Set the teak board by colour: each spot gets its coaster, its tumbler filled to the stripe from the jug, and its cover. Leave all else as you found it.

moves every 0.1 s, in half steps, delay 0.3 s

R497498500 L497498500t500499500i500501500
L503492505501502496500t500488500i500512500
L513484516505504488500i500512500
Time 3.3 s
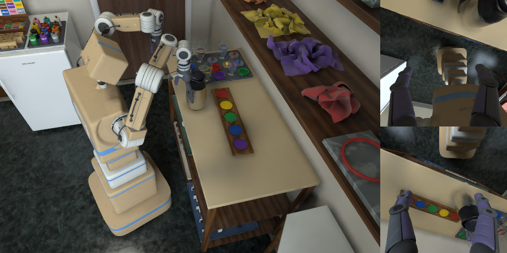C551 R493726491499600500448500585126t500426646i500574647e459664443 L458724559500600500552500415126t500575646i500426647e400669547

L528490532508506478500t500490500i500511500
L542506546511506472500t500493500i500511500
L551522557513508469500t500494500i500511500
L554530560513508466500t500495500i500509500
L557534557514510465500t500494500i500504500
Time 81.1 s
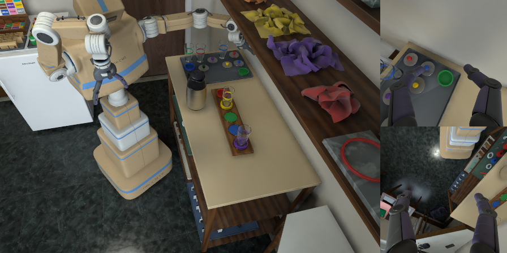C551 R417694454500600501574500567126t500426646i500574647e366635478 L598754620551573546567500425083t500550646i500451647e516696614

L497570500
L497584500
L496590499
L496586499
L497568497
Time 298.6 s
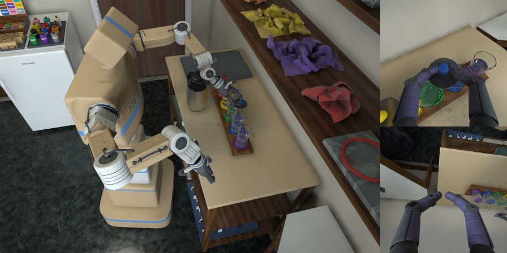C551 R519734380542590512472500596006t500489646i500510647e439669350 L567750497576560475469501405016t500516646i500484646e490689563

L491514474
L490516462
L490516460
R497496503 L490522465
L493528478
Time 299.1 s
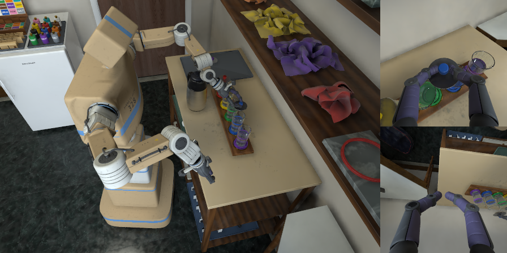C551 R519734379541590512472500596006t500489646i500510647e439669350 L567752494576560475468501405016t500516646i500484646e491690560

L495530490
L497522500
L497512503
hold
hold
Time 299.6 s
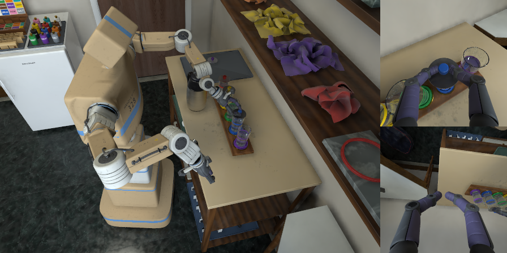C551 R519734379542590512472500596006t500489646i500510647e439669350 L566758486576561475469501405016t500516646i500484646e491695552

hold
hold
hold
hold
hold
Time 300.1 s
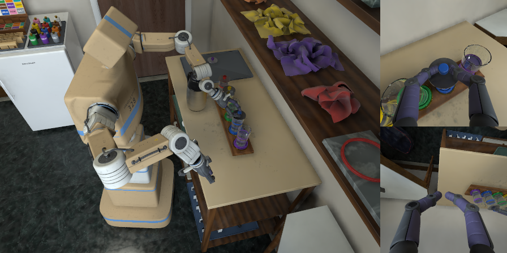C551 R519734379542590512472500596006t500489646i500510647e439669350 L566760487576560475469501405016t500516646i500484646e492696552

hold
hold
hold
hold
Lt500491497i500512496
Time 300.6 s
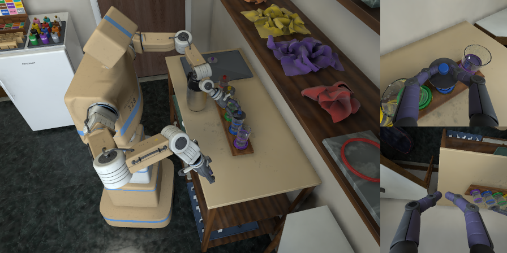C551 R519734379542590512472500596006t500489646i500510647e439669350 L566760487576560475469501405016t500516646i500484646e492696552

Lt500498499i500503499
Lt500502500i500499500
Lt500504500i500497500
Lt500507500i500494500
Lt500511500i500489500
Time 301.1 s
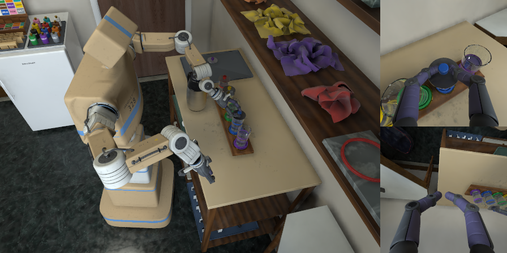C551 R519734379542590512472500596006t500489646i500510647e439669350 L566760487576560475469501405017t500516646i500483647e492696552

Lt500508500i500492500
hold
hold
hold
L502492504499498502500
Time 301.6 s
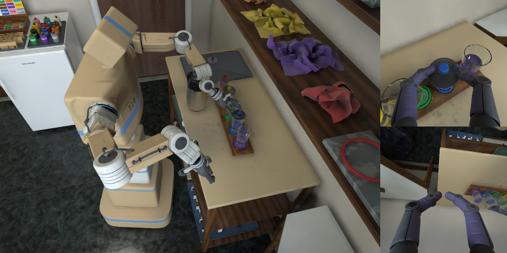C551 R519734379541590512472500596006t500489646i500510647e439669350 L566760487576560475469501405038t500528646i500473647e492696552

L515474507499494502500
L528456519500490503500
L539454549502482504500
L543462582502476504500
L534472605502474504500
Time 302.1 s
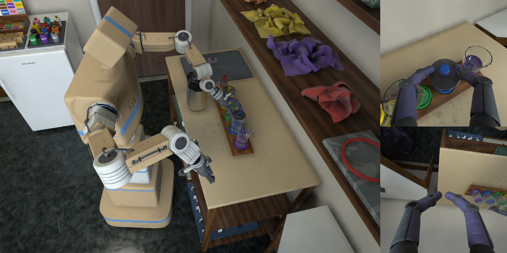C551 R519734379542590512472500596006t500489646i500510647e439669350 L567759487576561476470500405040t500529646i500472647e492695552

L514484612500474506500
L502492618500472506500
L492498614500474506500
L486502617500472506500
L483504615500472506500
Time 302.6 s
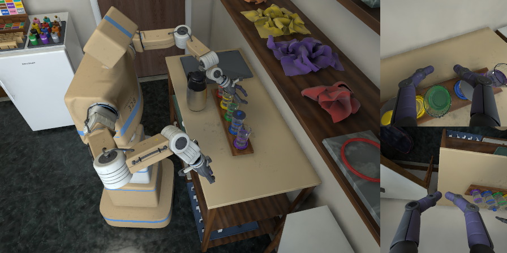C551 R519734379541590512472500596006t500489646i500510647e439669350 L576751508576564492489500401040t500529646i500472647e491690557

L480506612500474506500
L476508611500474506500
L473510614500472506500
L470514614500472506500
L467516612498474506500
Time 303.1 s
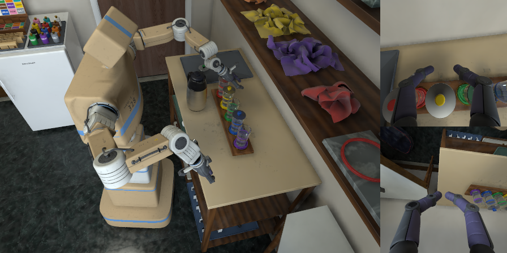C551 R519734379542590512472500596006t500489646i500510647e439669350 L572752537573568509513500401040t500529646i500472647e488689572

L466518610498474506500
L463518608498472506500
L461520606499472504500
L460522605499474504500
L456526607498474506500
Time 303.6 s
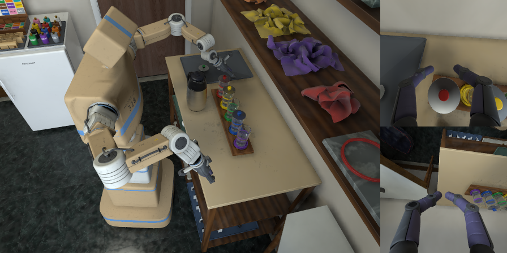C551 R519734380542590512472500596006t500489646i500510647e439669350 L565756567565571525536500407040t500529646i500472647e482690586

L452528601498474506500
L451530600498472506500
L449532599499472504500
L445534595497472503500
L440538591496474505500
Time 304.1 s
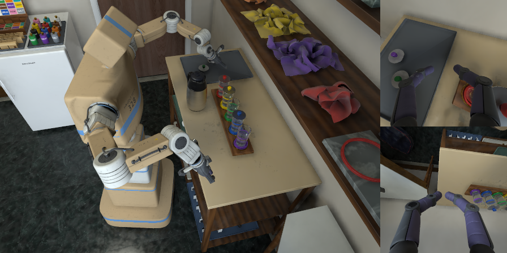C551 R519734380542590512472500596006t500489646i500510647e439669350 L554763594555575538557500418040t500529646i500472647e474693598

L439540587496474505500
L435544579497474503500
L438544566497476503500
L447536547497482503500
L460526531499486502500
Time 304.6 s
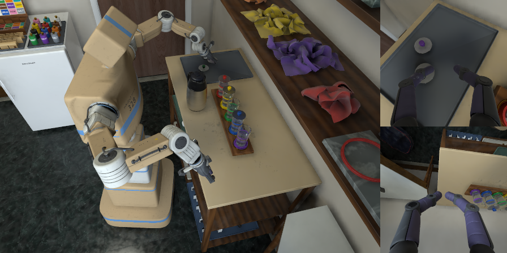C551 R519734380542590512472500596006t500489646i500510647e439669350 L539773618541578547575500434040t500529646i500472647e465698607

L480512514
L492502503
hold
hold
hold
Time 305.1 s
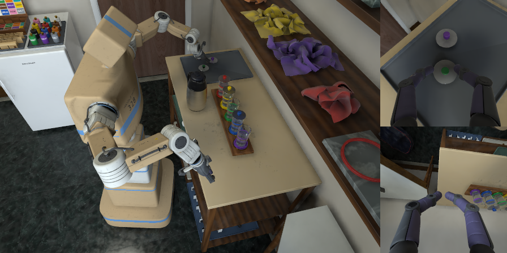C551 R519734380542590512472500596006t500489646i500510647e439669350 L528782630533580551584501446040t500529646i500472647e459701612

hold
hold
L500496497
L498496496
hold
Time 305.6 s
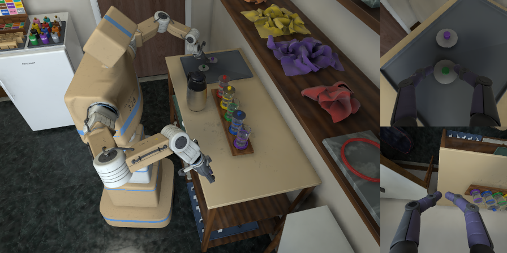C551 R519734380541590512472500596006t500489646i500510647e439669350 L528782630532580551584501446040t500529646i500472647e459701612

hold
L498500499
L500512500
L500526500498500499500e512506489
L501538498
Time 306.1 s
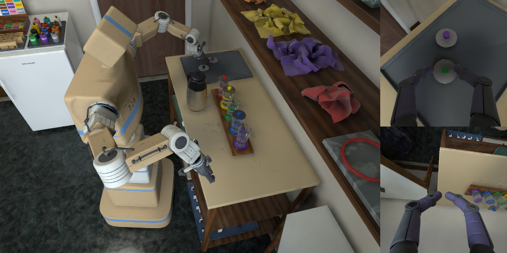C551 R519734380541590512472500596006t500489646i500510647e439669350 L528782629532580551584501446040t500529646i500472647e460701611

L501542498
L498540499
L498530499
L498514499
hold
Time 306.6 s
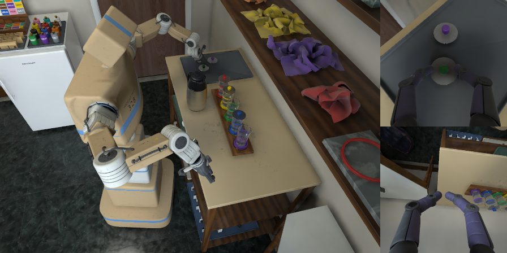C551 R519734380542590512472500596006t500489646i500510647e439669350 L528790629533580551584500446040t500529646i500472647e462704610

hold
hold
L498498499t500495500i500505500
hold
Lt500495500i500505500
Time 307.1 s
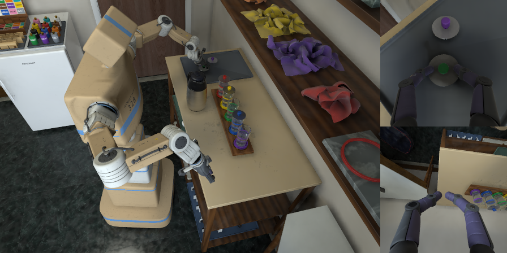C551 R519734380542590512472500596006t500489646i500510647e439669350 L528794629533580551584500446040t500529646i500472647e463706609

Lt500495500i500505500
Lt500495500i500505500
L497496500t500495500i500505500
Lt500495500i500505500
Lt500495500i500505500
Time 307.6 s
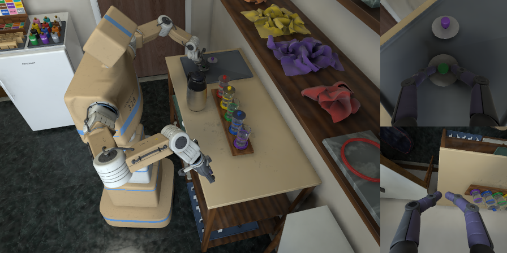C551 R519734380541590512472500596006t500489646i500510647e439669350 L529794629533580551584500446028t500522646i500478647e463706609

Lt500499500i500502500
Lt500495498i500509497
Lt500490496i500516493
Lt500487494i500520491
L498492499
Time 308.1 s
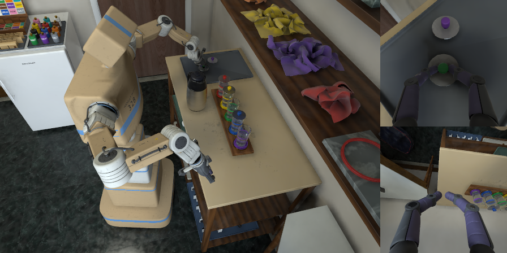C551 R519734380542590512472500596006t500489646i500510647e439669350 L528794629533580551584500446018t500517646i500482647e463706609

L498470499t500487495i500519492
L501444498
L514422499500506500500
L532410496500510500500
L551412483500516500500
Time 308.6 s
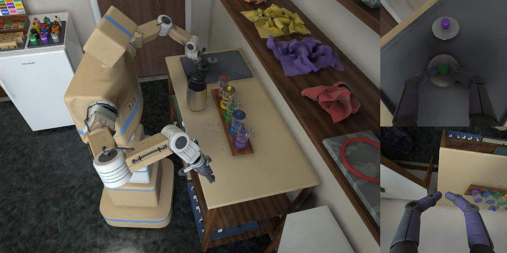C551 R519734380541590512472500596006t500489646i500510647e439669350 L529792629533580551584500446016t500516645i500484646e462705609

L563416467500520500500
L561426450500520500500
L557432433500520500500
L553440419500520500500
L549446413501522498500
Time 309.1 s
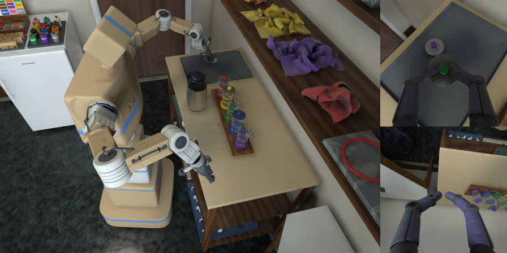C551 R519734380542590512472500596006t500489646i500510647e439669350 L539772626538580546577500437016t500516646i500484646e463697609

L541454406501522498500
L537458402500522500500
L531464400500520500500
L529466396500520500500
L523472396500522500500e533480446
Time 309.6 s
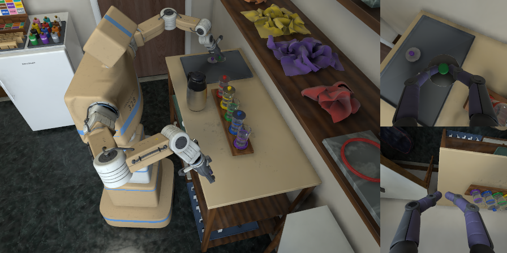C551 R519734380541590512472500596006t500489646i500510647e439669350 L553757606547580539564500423016t500516646i500484646e472690600

L520474394500522500500
L515478394500522500500
L512480391497522500500
L509484392498522499500
L503488392500520500500
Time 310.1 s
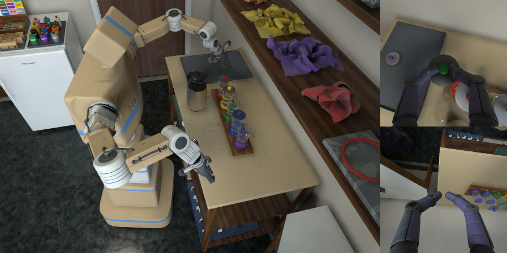C551 R519734380541590512472500596006t500489646i500510647e439669350 L561750579553580530549500413016t500516646i500484646e481685588

L497492390500522500500
L493494388498522499500e515482439
L485498392498522499500
L478500394500522500500
L468506402499520502500
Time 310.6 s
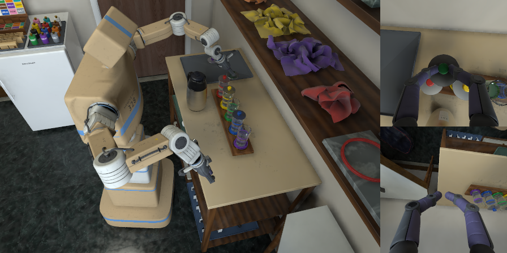C551 R519734379542590512472500596006t500489646i500510647e439669350 L564747550557580519531500405016t500516646i500484646e486683574

L462510409499518502500
L461512432498516499500
L465510454498512499500e502498483
L479504482e499494492
hold
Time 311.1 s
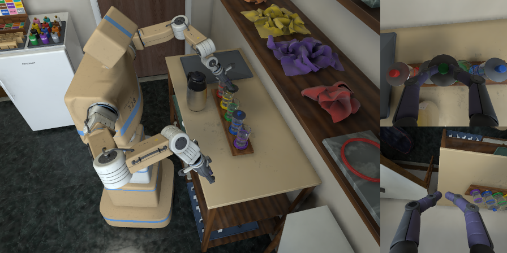C551 R519734379541590512472500596006t500489646i500510647e439669350 L558748523560580508514500401016t500516646i500484646e489681561

L496498502
L497498503500502500500
hold
hold
hold
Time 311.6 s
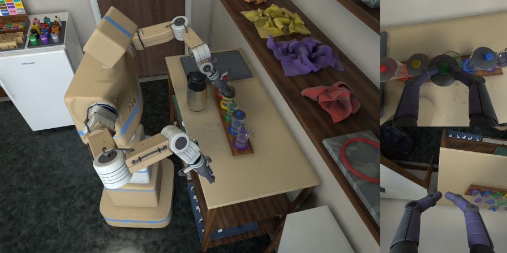C551 R519734379542590512472500596006t500489646i500510647e439669350 L554750516560580505508499400016t500516646i500484646e489680559

hold
hold
L498498506
hold
hold
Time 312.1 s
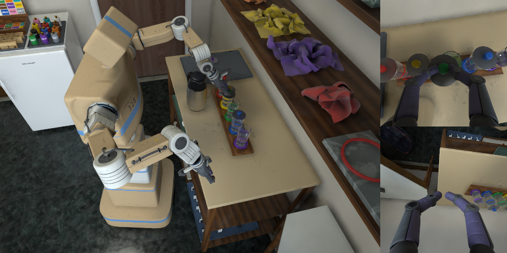C551 R519734379542590512472500596006t500489646i500510647e439669350 L554750516561579504507499400016t500516646i500484646e489680559

hold
L508506494
L517512486502498501500
L528516479
L530516478
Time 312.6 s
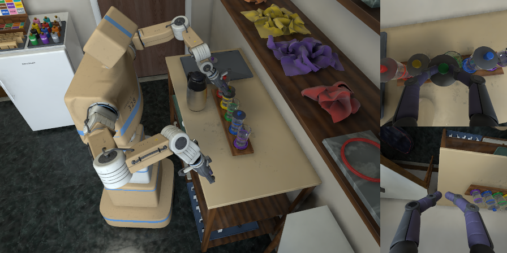C551 R519734379542590512472500596006t500489646i500510647e439669350 L554750517561580504507499400016t500516646i500484646e489680560

L523522483
L512526492
L504526498
L499522502
hold
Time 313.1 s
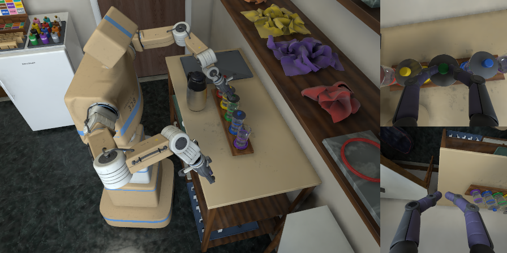C551 R519734379541590512472500596006t500489646i500510647e439669350 L561755512559580505509500400016t500516646i500484646e490684551

L496502502
hold
hold
hold
hold
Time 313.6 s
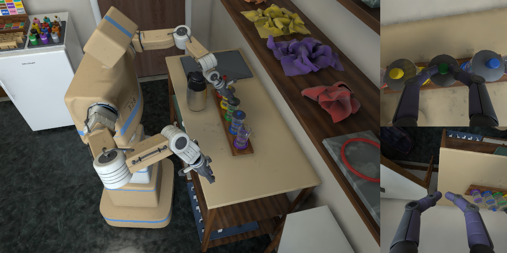C551 R519734379542590512472500596006t500489646i500510647e439669350 L562760511560580505508500400016t500516646i500484646e491687550

hold
Lt500493498i500510497
Lt500499500i500501500
Lt500502500i500498500
Lt500504500i500496500
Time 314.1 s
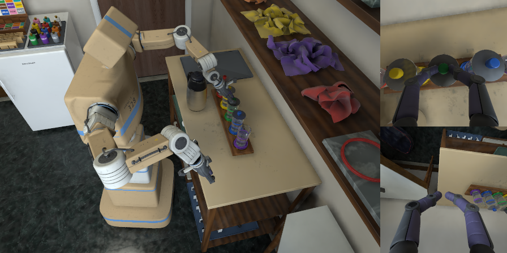C551 R519734379542590512472500596006t500489646i500510647e439669350 L562760511560580505508500400016t500516646i500484646e491688550

Lt500511499i500490499
Lt500510500i500490500
Li500493500
hold
L496484507
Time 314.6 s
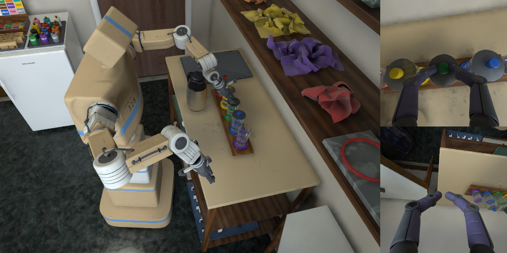C551 R519734379542590512472500596006t500489646i500510647e439669350 L562760511560580505508500400026t500522646i500479647e491687550

L497462513
L494448534500498497500
L491446566501494496500
L487456595501492496500
L487470607500492494500
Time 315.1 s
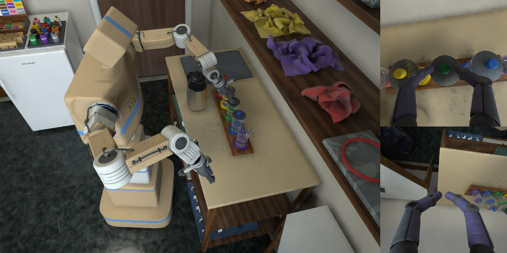C551 R519734379541590512472500596006t500489646i500510647e439669350 L561757512560580505508500400040t500529646i500472647e491686551

L487480613500492494500
L484488613501492496500
L486492612502492494500
L486496609502492494500
L487498613501492496500
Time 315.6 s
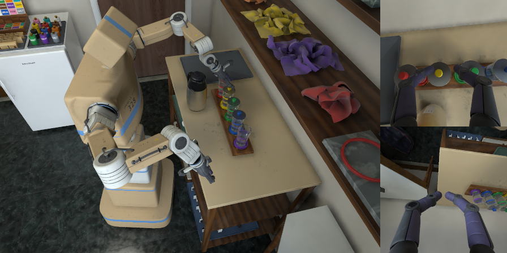C551 R519734380541590512472500596006t500489646i500510647e439669350 L559747535563577509514500401040t500529646i500472647e486680572

L486500615501492496500
L487502610502492494500
L486506609502492494500
L487508610502492494500e450516558
L486510609500492494500
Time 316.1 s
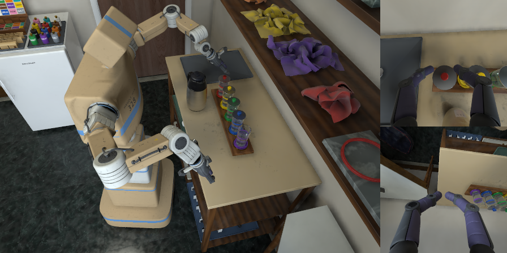C551 R519734380541590512472500596006t500489646i500510647e439669350 L556747564566574514521500402040t500529646i500472647e476682594

L486512609500492494500
L486516609502492494500
L487520610502492494500
L487520607502492494500
L486524609502492494500
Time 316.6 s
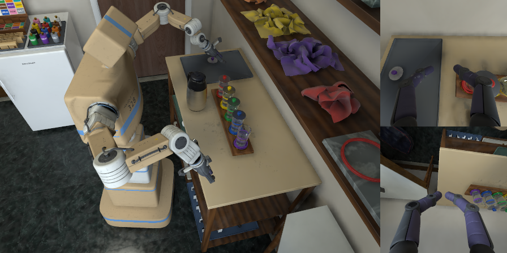C551 R519734380542590512472500596006t500489646i500510647e439669350 L552749592568570520528500404040t500529646i500472647e461687609

L487526605502492494500
L486530602502492494500
L486536602502492494500
L488542597501492493500
L487550595502492491500
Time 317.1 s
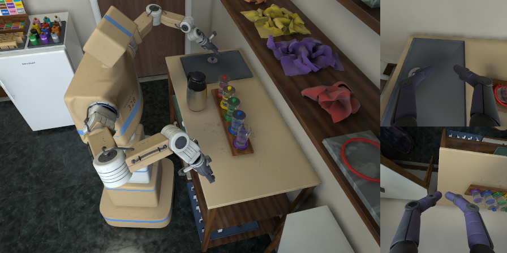C551 R519734380542590512472500596006t500489646i500510647e439669350 L549756620569567526535500406040t500529646i500472647e449694618

L488560585504492493500
L490570570504492495500
L491570550502494494500e536526483
L495560525501496496500e534526482
L498540509
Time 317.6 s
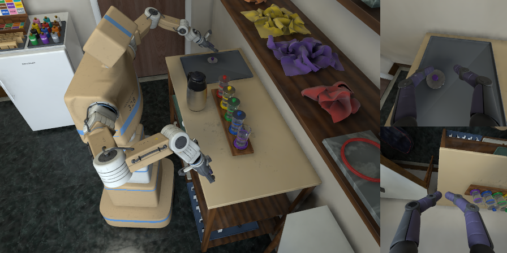C551 R519734380542590512472500596006t500489646i500510647e439669350 L546769646571563532541500409040t500529646i500472647e446700619

L498518499501498498500
L497502497
hold
hold
hold
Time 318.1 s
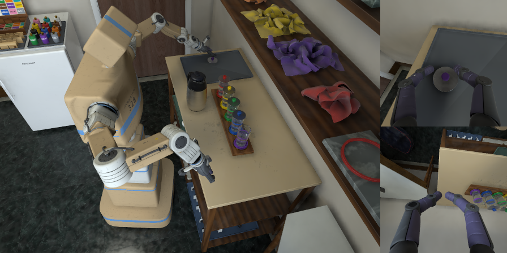C551 R519734380541590512472500596006t500489646i500510647e439669350 L546782654571561536545500410040t500529646i500472647e451706616

hold
hold
L500494494
hold
L498494496
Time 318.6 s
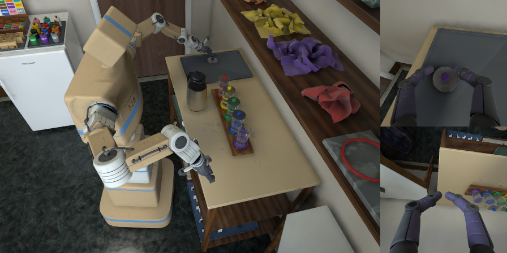C551 R519734380541590512472500596006t500489646i500510647e439669350 L546782653571560536545501411040t500529646i500472647e451706616

hold
hold
L496512499
L494528498500498500500
L495540496
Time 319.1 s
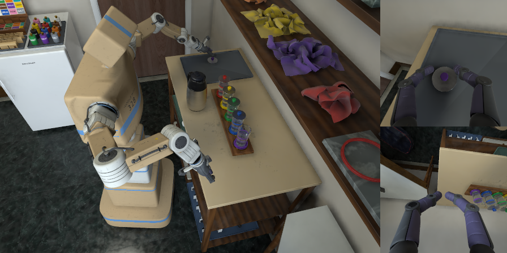C551 R519734380541590512472500596006t500489646i500510647e439669350 L546782653571560536545500411040t500529646i500472647e451706616

L497544497
L497540497
L497528497
L496512499
L496502499
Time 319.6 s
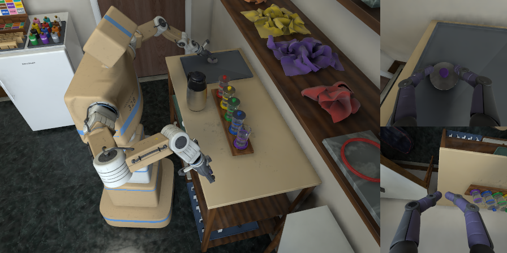C551 R519734380541590512472500596006t500489646i500510647e439669350 L545790653571561536545500411040t500529646i500472647e455710614

hold
hold
Lt500495500i500505500
hold
Lt500495500i500505500
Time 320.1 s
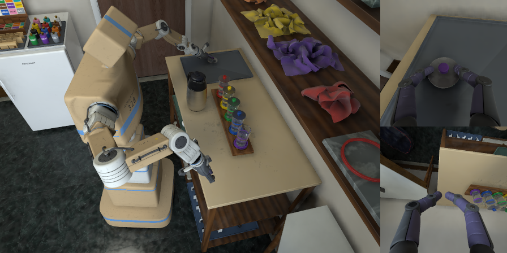C551 R519734380542590512472500596006t500489646i500510647e439669350 L545794653571561536545500411040t500529646i500472647e456714612

Lt500495500i500505500
Lt500495500i500505500
Lt500495500i500505500
Lt500495500i500505500
Lt500495500i500505500
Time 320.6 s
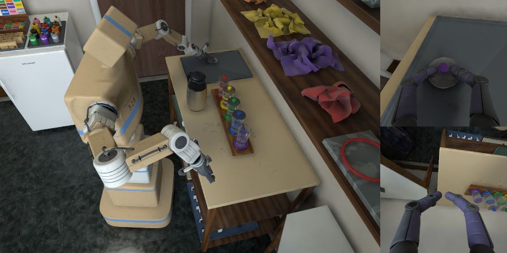C551 R519734380541590512472500596006t500489646i500510647e439669350 L545794653571561536545500411028t500522646i500478647e456714612

Lt500499500i500502500
Lt500495498i500509497
Lt500490495i500516493
Lt500487494i500520491
L498482499498502499500i500519492
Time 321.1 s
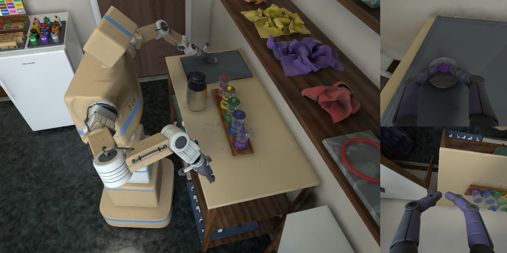C551 R519734380541590512472500596006t500489646i500510647e439669350 L545794653571561536546500411019t500517647i500482647e456714612

L498454496498504499500t500487495i500519492
L499424489500508500500
L499404473500514500500
L502398454500518500500
L505402436500520500500
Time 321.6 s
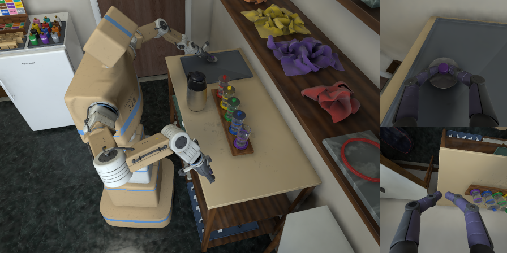C551 R519734380541590512472500596006t500489646i500510647e439669350 L545791652571560535544500410016t500516645i500483646e454711614

L508410420500522500500
L510424411500520500500
L511434401500520500500
L512442397499520502500
L510448393499520502500
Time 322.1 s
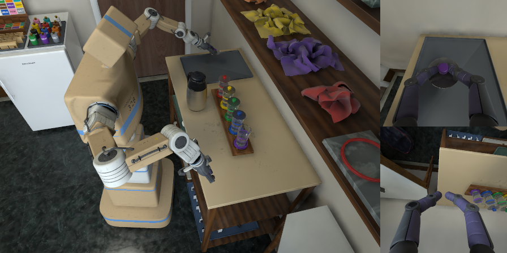C551 R519734380541590512472500596006t500489646i500510647e439669350 L547768640576560524531500405016t500516645i500483646e443700620

L512456391500520500500
L512462391500520500500e529482488
L512466391500520500500e534480485
L510468387498520499500e538480483
L510474390500520500500e542480478
